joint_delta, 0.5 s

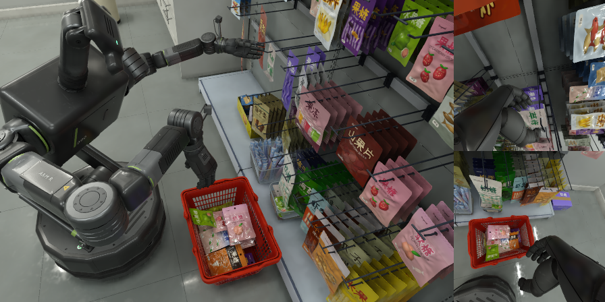R joints 123 8 -91 102 -95 86 -85, 472 85 642, -48 5 -88, 88 2 -48, 45, tips 15 17 125, 21 76 125, 4 77 125, -13 77 121, -28 79 109. L joints -19 42 71 94 140 -38 42, 404 667 778, 82 -46 33, -56 -77 32, 50, tips 15 -14 124, 21 -79 125, 4 -79 125, -12 -80 122, -28 -81 109. Torso joints 17. Camera 832 -413 1370, -31 62 -72, 89 46 1

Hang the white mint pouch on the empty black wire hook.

R500499500499500500500499t500500500i500500500m500500500r500500500l500500500 L444361560620508462504499t500500500i501500500m501500500r500500500
